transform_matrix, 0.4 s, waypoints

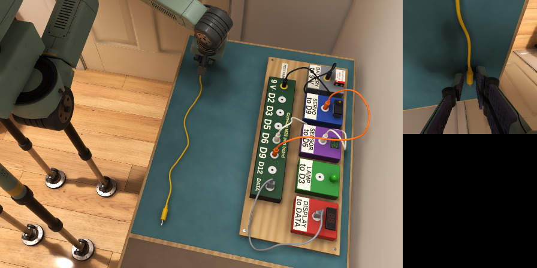R 556 306 881, -16 37 -91, -99 0 17, 21. Base. Camera 712 -429 1786, -11 47 -88, 98 21 -1
matrix: -0.063 -0.985 -0.160 0.556 -0.929 -0.001 0.371 0.306 -0.365 0.172 -0.915 0.881; gripper: 0.021
base: 0.000 0.000 0.000

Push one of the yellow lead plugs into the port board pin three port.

matrix: -0.059 -0.985 -0.161 0.555 -0.929 -0.005 0.370 0.306 -0.365 0.171 -0.915 0.876
